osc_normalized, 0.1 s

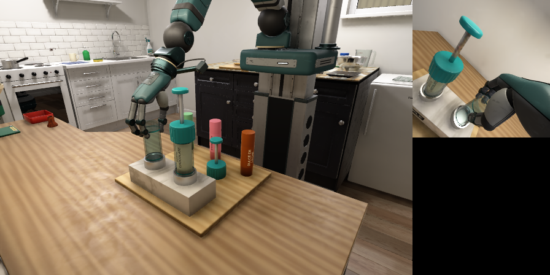R 675 51 160, 3 -1 -100, 100 7 2, 33, tips 17 22 124, 24 69 124, 5 71 124. Base. Camera 976 530 365, -66 -65 -38, -70 72 -2

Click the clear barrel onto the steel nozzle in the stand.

[0.000, 0.000, 0.037, 0.000, 0.000, 0.000, 0.66, -0.006, -0.156, 0.044, 0.006, 0.056, 0.019, -0.007, 0.062, 0.019, 0.000, 0.000, 0.000]
